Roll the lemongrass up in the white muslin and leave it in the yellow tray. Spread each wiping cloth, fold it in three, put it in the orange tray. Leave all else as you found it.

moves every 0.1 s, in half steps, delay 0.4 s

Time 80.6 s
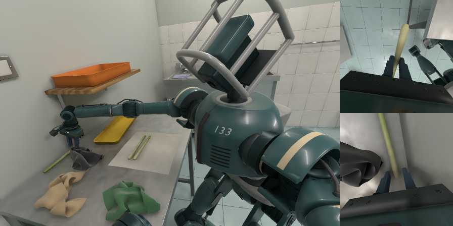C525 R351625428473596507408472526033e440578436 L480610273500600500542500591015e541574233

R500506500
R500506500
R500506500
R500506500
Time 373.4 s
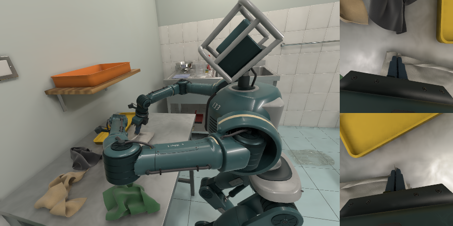C525 R437624451465593513535500594006e511572495 L419623398465593513536500593010e465563321

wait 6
R502494499 L506486498499500498500
R504490499499500498500 L511470494498500494500e503478497
R504486499 L514460493497500491500
R503486497499500496500 L516460490497502491500
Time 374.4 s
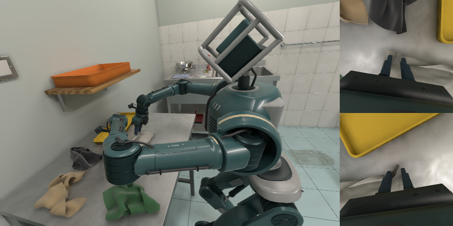C525 R437624451465593513535500594026e511572495 L419623398465593513536500593024e465563321

R505486496 L513472489500512494500
R507482496499500496500 L510482486505522496500
R507480496498500494500 L509490484505526496500
R507478496498500494500 L509492484505530496500
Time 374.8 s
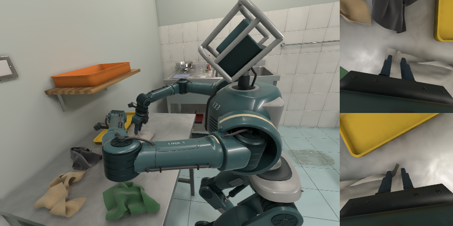C525 R437622450465593513535500594026e511571495 L422617397470594512536500593024e465559320

R508480491498502494500 L511492483507534496500
R506484487497502492500 L513490481507534496500
R504490482497500492500 L511488482507534496500
R503494478497500492500 L511490482507534496500
